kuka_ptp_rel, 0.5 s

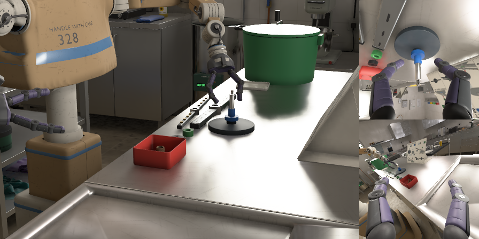R joints -4 69 23 70 -81 55 128, 371 -462 223, 56 82 -14, 75 -57 -34, 126, tips 0 -74 146, 0 74 147. L joints 94 62 -107 110 -43 -5 2, 456 288 90, 41 -36 -84, 67 74 1, 66, tips 0 41 146, 0 -41 147. Torso joints 579. Base. Camera 1250 -1435 585, -47 83 -29, 87 49 0

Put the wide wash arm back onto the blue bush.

R: PTP_REL {A1 0.20, A2 0.11, A3 -0.43, A4 -0.16, A5 0.17, A6 0.16, A7 0.00}
L: PTP_REL {A1 -1.87, A2 15.57, A3 -2.16, A4 0.43, A5 -1.23, A6 10.52, A7 -22.38}
L: GRIP(66.7)
